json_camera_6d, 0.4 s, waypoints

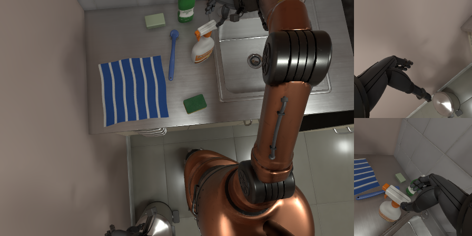R 127 -350 762, -29 33 90, -56 -82 12, 45, tips 13 11 104, 18 68 105, 3 69 105, -10 71 102. L -153 337 672, 0 15 99, 100 -9 2, 81, tips 13 10 103, 18 -89 104, 3 -89 105, -11 -90 102. Camera 998, 0 -14 -99
{"right": {"position": [0.127, -0.350, 0.762], "rotation": [-0.777, 0.464, -0.425, -0.557, -0.822, 0.120], "gripper": 0.045, "thumb": [0.013, 0.011, 0.104], "index": [0.018, 0.068, 0.105], "middle": [0.003, 0.069, 0.105], "ring": [-0.010, 0.071, 0.102]}, "left": {"position": [-0.153, 0.337, 0.672], "rotation": [-0.094, -0.985, 0.145, 0.996, -0.092, 0.017], "gripper": 0.081, "thumb": [0.013, 0.010, 0.103], "index": [0.018, -0.089, 0.104], "middle": [0.003, -0.089, 0.105], "ring": [-0.011, -0.090, 0.102]}}

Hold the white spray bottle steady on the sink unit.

{"right": {"position": [0.118, -0.336, 0.792], "rotation": [-0.778, 0.463, -0.425, -0.556, -0.823, 0.121], "gripper": 0.031, "thumb": [0.013, 0.018, 0.104], "index": [0.018, 0.060, 0.105], "middle": [0.003, 0.061, 0.105], "ring": [-0.010, 0.063, 0.102]}, "left": {"position": [-0.153, 0.337, 0.672], "rotation": [-0.094, -0.985, 0.145, 0.996, -0.092, 0.017], "gripper": 0.081, "thumb": [0.013, 0.010, 0.103], "index": [0.018, -0.089, 0.104], "middle": [0.003, -0.089, 0.105], "ring": [-0.011, -0.090, 0.102]}}
